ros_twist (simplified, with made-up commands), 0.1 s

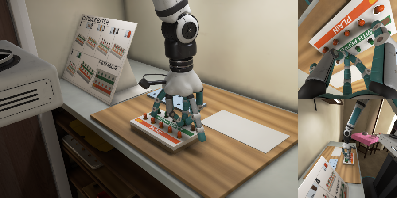R 492 -59 51, 0 0 -100, 100 0 0, 6, tips 0 -10 145, 90 -29 144, 6 10 146, -7 10 146, -100 -33 140. Base. Camera 2 -589 451, 53 74 -41, 79 -61 -8

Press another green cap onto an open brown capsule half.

twist: {linear: {x: -0.001, y: 0.000, z: -0.017}, angular: {x: 0.00, y: 0.00, z: 0.00}}
gripper: {position: 0.007}
thumb: {thumb_x: 0.000, thumb_y: 0.000, thumb_z: 0.000}
index: {index_x: 0.000, index_y: 0.000, index_z: 0.000}
middle: {middle_x: 0.000, middle_y: 0.000, middle_z: 0.000}
ring: {ring_x: 0.000, ring_y: 0.000, ring_z: 0.000}
little: {little_x: 0.000, little_y: 0.000, little_z: 0.000}
cmd_vel: {linear: {x: 0.000, y: 0.000}, angular: {z: 0.00}}
